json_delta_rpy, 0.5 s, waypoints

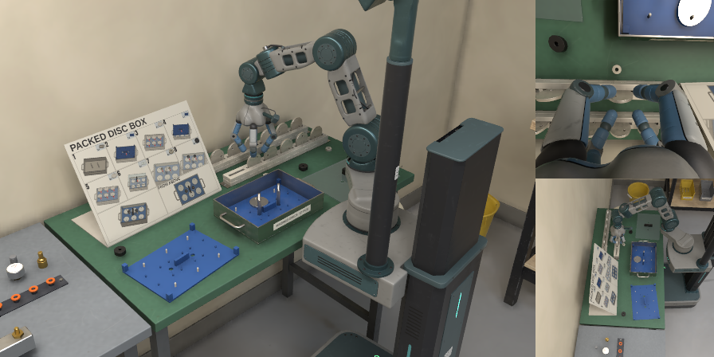R 553 -55 101, 0 1 -100, 75 66 1, 45, tips 0 -32 157, 32 0 158, 0 32 157, -32 0 158. Base. Camera -650 1221 1022, 57 -64 -51, -74 -67 0

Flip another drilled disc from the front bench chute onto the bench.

{"arm": {"position": {"x": 10.1, "y": -9.2, "z": -3.4}, "rotation": {"roll": -0.5, "pitch": 0.1, "yaw": -1.0}, "thumb": {"thumb_x": 0.0, "thumb_y": 0.1, "thumb_z": 0.0}, "index": {"index_x": 0.3, "index_y": 0.0, "index_z": 0.1}, "middle": {"middle_x": 0.0, "middle_y": 0.4, "middle_z": 0.3}, "ring": {"ring_x": -0.6, "ring_y": 0.0, "ring_z": -0.1}}}
